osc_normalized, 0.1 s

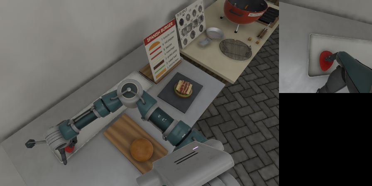R 499 193 48, -33 27 -91, 81 -42 -41, 96, tips 15 -12 123, 24 101 126, 6 107 125, -10 40 66, -21 39 59. Base. Camera 127 94 878, 40 -40 -83, -66 -75 4

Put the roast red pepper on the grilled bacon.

[-0.009, 0.056, -0.002, 0.000, 0.000, 0.000, -1.00, 0.000, 0.000, 0.000, 0.000, 0.000, 0.000, 0.000, 0.000, 0.000, 0.000, 0.000, 0.000, 0.000, 0.000, 0.000, 0.000, 0.000, 0.000]
